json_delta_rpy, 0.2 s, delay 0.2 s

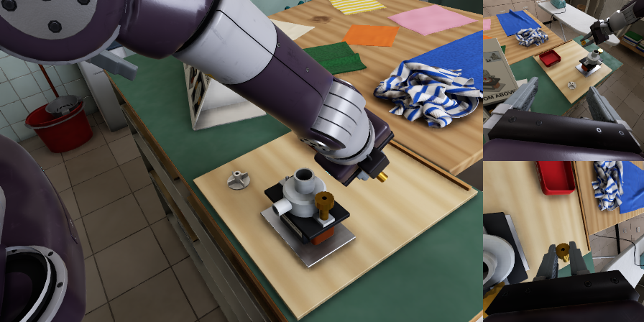R 550 -269 996, 60 11 -79, 80 -19 58, 24. L 388 103 1147, 54 -64 -56, -80 -60 -8, 94. Base. Camera 166 -499 1393, 42 64 -65, 76 -63 -14

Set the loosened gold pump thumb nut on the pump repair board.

{"right": {"position": {"x": -1.4, "y": -18.4, "z": -12.4}, "rotation": {"roll": 18.6, "pitch": 0.1, "yaw": -11.3}, "grip": 0.00}, "left": {"position": {"x": 0.6, "y": -0.3, "z": -0.2}}}
